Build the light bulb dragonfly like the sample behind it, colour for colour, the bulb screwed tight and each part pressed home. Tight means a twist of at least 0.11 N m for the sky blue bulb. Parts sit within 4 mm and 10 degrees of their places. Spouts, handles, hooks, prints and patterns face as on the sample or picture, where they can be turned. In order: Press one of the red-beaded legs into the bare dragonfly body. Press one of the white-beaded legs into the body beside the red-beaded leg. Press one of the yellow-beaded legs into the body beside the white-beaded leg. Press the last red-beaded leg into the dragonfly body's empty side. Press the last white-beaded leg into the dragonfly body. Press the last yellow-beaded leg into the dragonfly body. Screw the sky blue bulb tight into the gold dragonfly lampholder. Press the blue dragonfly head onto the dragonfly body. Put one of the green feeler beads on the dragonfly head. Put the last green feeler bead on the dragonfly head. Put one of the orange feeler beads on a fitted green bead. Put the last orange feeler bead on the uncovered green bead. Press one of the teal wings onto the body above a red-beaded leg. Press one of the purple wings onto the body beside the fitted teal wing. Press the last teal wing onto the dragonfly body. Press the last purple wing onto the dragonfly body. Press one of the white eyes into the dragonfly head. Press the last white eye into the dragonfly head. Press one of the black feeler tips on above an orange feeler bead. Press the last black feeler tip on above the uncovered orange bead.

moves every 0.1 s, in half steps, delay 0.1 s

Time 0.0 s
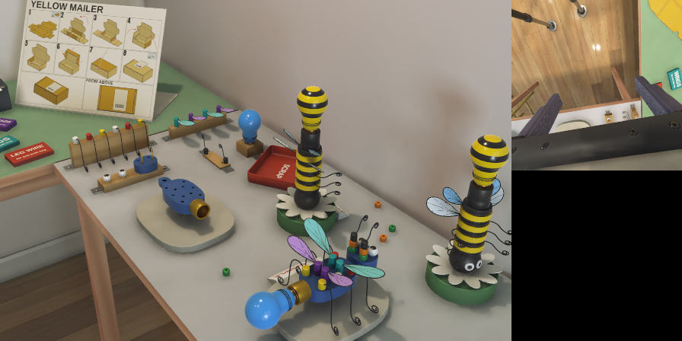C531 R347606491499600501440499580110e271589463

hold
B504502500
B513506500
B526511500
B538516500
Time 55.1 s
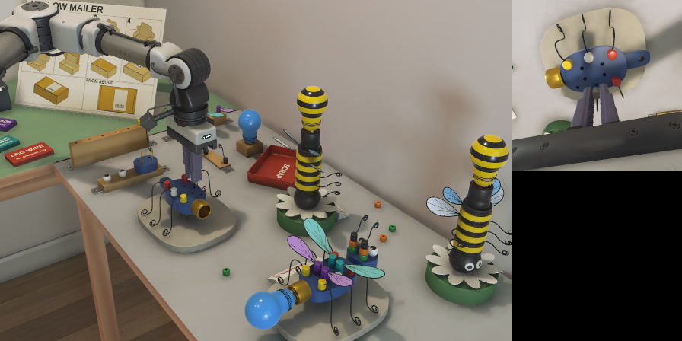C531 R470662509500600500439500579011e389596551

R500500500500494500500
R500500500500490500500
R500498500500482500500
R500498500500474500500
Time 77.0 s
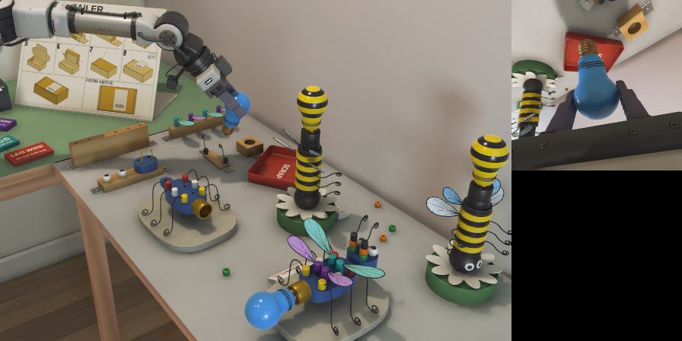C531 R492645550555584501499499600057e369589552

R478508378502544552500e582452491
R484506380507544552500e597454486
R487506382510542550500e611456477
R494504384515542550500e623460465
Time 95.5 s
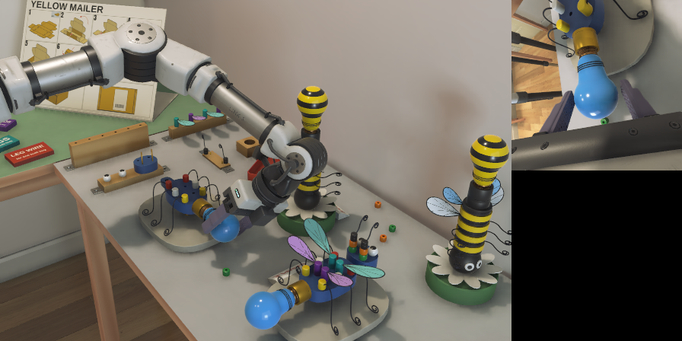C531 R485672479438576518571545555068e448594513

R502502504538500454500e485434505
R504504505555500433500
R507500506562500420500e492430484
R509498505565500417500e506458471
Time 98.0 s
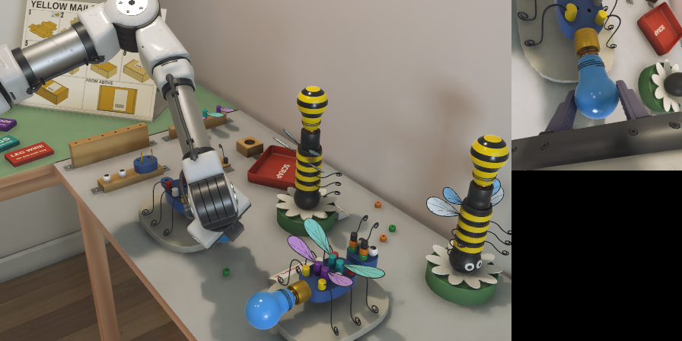C531 R486672480494579561573462556058e446581512

R492502497444500568500e496540524
R492500497447502567500
R493498499452502562500e514562498
R496498500464502546500
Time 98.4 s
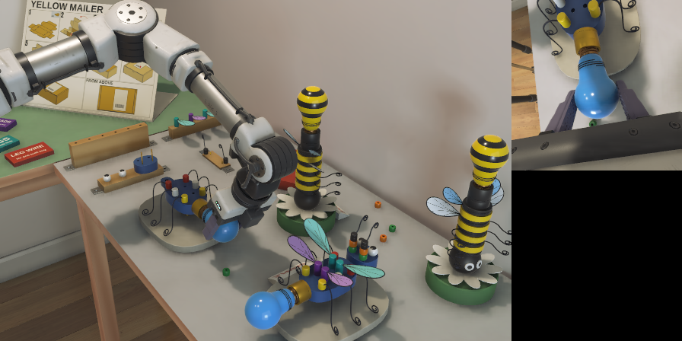C531 R485672479452583528577525559058e446592515

R498498501479502525511e512520488
R498498501492502511500
hold
hold
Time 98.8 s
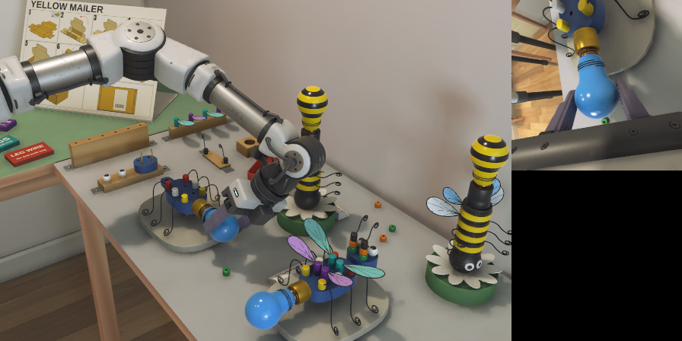C531 R484672479438577517571546554057e448595514

hold
hold
hold
hold
R500502500509500491500
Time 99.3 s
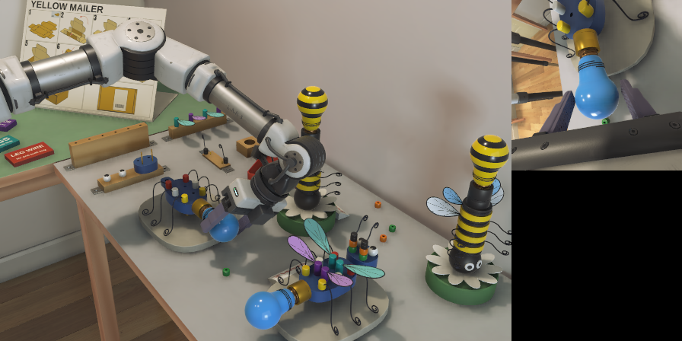C531 R484672480438577517571545554069e448595514

R503504501518500478500
R505504502536500454500e487438501
R506504504555500433500
R506500504565500421500e492430484
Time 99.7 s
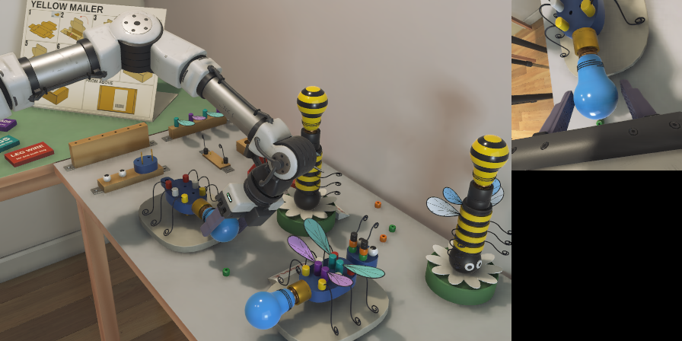C531 R485672480457584533578517560069e446584513

R507498506565500417500e506458471
R510496507565500417500
R509494505565500417500
R509490505565500417500
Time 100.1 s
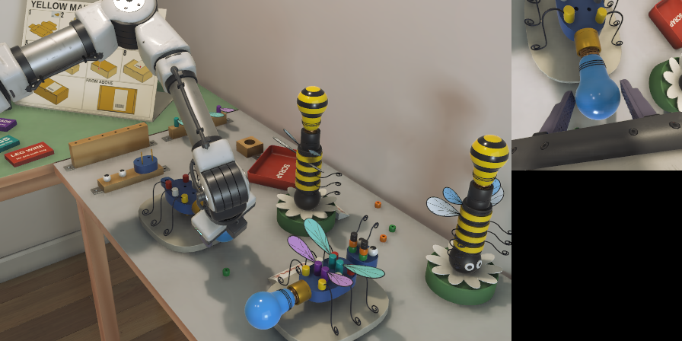C531 R486672481506571570566444550069e450578503

R507490506561500423500e556530397
R505492502545500441500e541530413
R504492500527500463488e523524445
R500496500512500483500
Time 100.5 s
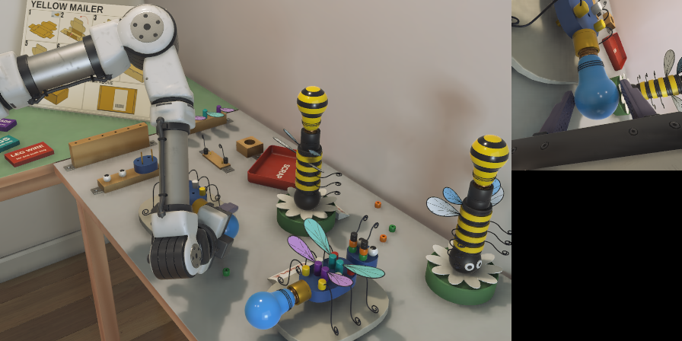C531 R488670481533530589528407521069e458584487

hold
hold
hold
R501500502
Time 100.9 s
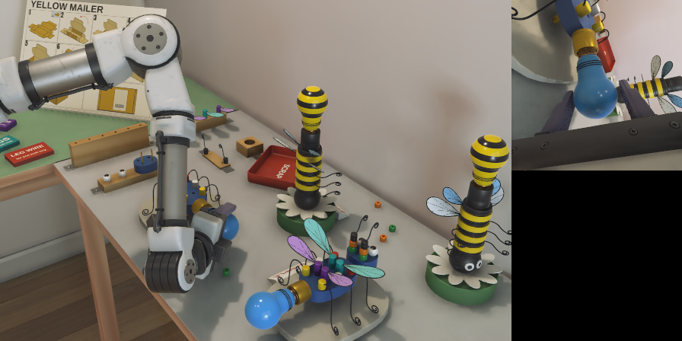C531 R488670481534526590524405518058e459585486

R501498502498498501497
R500500500494498507500
R498502501488500517500
R497504499472500535496
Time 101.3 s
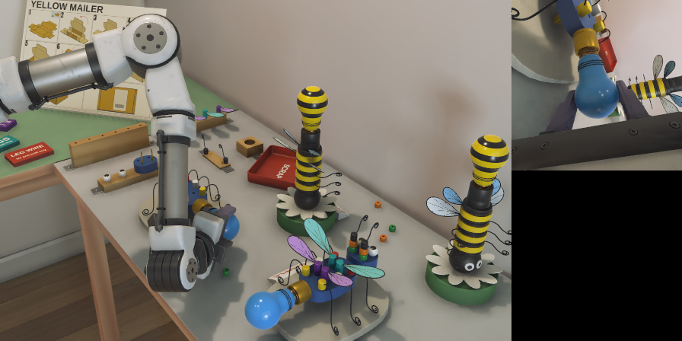C531 R488670481532530590528406521057e458583488

R495508498457500553509
R493510494448500564500e453480597
R491510495444500568500
R491508495443498571500
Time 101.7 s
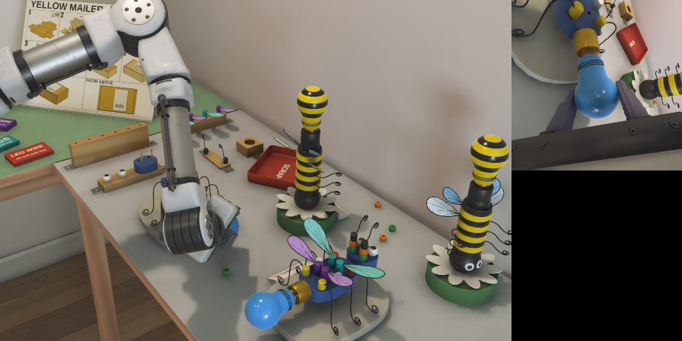C531 R487671481514564576560434545057e449578505

R491506495443498571500
R491506495443500571500e481540544
R491504495444500570500e495542522
R492502497447500567500e508552507
